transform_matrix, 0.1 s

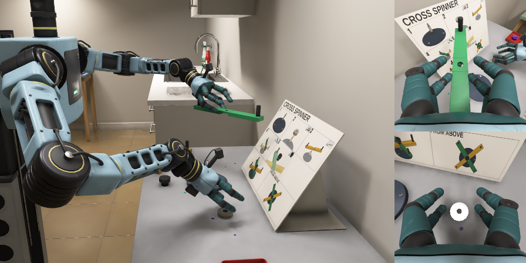R 540 -206 59, 75 15 -65, 20 -98 0, 57, tips 19 -37 131, 19 37 131, -19 37 131, -19 -36 131. L 578 92 253, 57 -64 -52, -75 -66 0, 46, tips 19 31 131, 19 -31 131, -19 -23 131, -19 23 131. Base. Camera 320 -1037 502, 15 95 -29, 99 -15 1
right matrix: 0.634 0.196 0.748 0.540 0.126 -0.981 0.150 -0.206 0.763 -0.001 -0.647 0.059; gripper: 0.057; thumb: 0.019 -0.037 0.131; index: 0.019 0.037 0.131; middle: -0.019 0.037 0.131; ring: -0.019 -0.036 0.131
left matrix: 0.342 -0.750 0.565 0.578 -0.386 -0.661 -0.644 0.092 0.857 0.002 -0.516 0.253; gripper: 0.046; thumb: 0.019 0.031 0.131; index: 0.019 -0.031 0.131; middle: -0.019 -0.023 0.131; ring: -0.019 0.023 0.131
base: 0.000 0.000 0.000

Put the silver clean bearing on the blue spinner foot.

right matrix: 0.634 0.196 0.748 0.538 0.126 -0.981 0.150 -0.205 0.763 -0.001 -0.646 0.031; ring: -0.019 -0.037 0.131
left matrix: 0.342 -0.750 0.566 0.578 -0.385 -0.661 -0.644 0.092 0.857 0.002 -0.515 0.253; middle: -0.019 -0.009 0.127; ring: -0.019 0.009 0.127
